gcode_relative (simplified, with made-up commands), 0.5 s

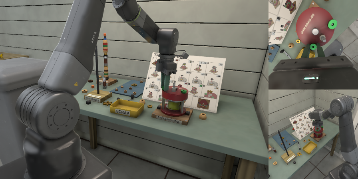R 589 -13 148, 0 0 -100, -52 -85 0, 24. Base. Camera -113 -454 417, 70 63 -33, 67 -74 2

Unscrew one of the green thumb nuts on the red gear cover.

G91 G1 X0.0 Y0.0 Z0.0 A-0.2 B0.3 C64.1 S0.0
